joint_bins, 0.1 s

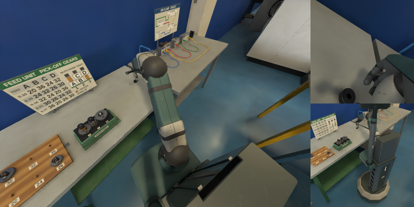R joints 11 41 80 22 0, 737 -117 876, 0 0 -100, 98 -19 0, 24, tips 16 20 106, 16 74 107, 7 44 74. Torso joints 516. Base. Camera 4 133 1462, 53 -33 -78, -53 -85 0

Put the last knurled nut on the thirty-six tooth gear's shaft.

127 130 129 126 128 63 128 128 128 128 128 128 128 128 128 128 128 128 128
